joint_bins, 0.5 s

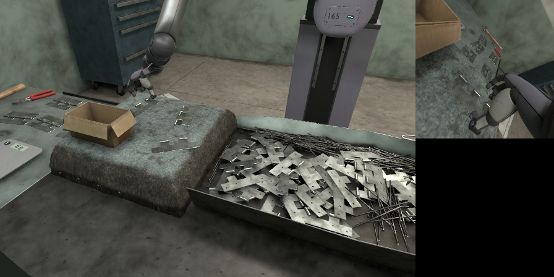R joints 128 49 -14 89 84 40 -48, 376 -544 134, 0 1 -100, -13 -99 -1, 38, tips 12 5 96, 12 74 96, 5 36 62, -8 34 56. Torso joints 593. Camera 1054 -22 518, -77 -33 -55, -39 92 0

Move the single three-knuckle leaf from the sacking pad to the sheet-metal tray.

101 129 143 113 126 123 134 116 128 129 127 128 126 126 128 128 128 128 128 128 128
